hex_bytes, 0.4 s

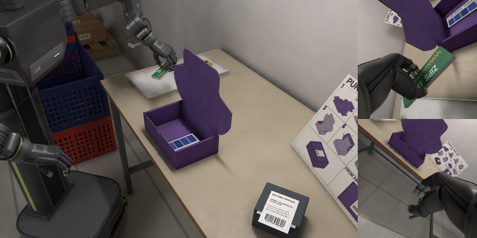R -354 653 640, 9 100 3, 91 -9 39, 26, tips 13 20 104, 18 59 106, 4 58 105, -11 59 102, -23 61 92. L -72 641 1199, 15 97 19, -87 4 49, 35, tips 12 -16 104, 17 -63 105, 3 -63 105, -10 -59 102, -23 -60 92. Base. Camera 802, -2 60 80, 100 3 0

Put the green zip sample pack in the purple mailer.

7FB7FF802800800800AD4800800800800800800800800800800800800800800800C446B165079A7F465EC03800800800800800800800800800800800800800800800800800800
